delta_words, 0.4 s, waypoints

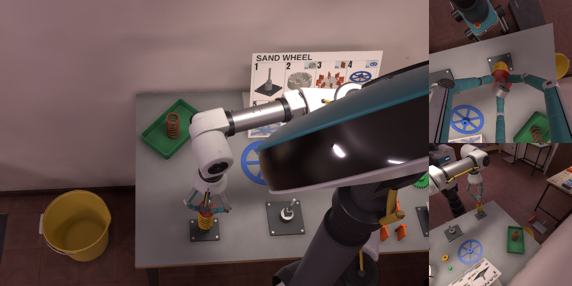R 50 1220 506, 0 100 0, -78 0 63, 27, tips 0 -20 199, 17 10 200, -17 9 199. Base. Camera 1415, 5 87 50, 100 -6 0

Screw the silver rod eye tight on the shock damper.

R right 0 ccw 31 close 1t500501500i500500500m501499500 B500500500
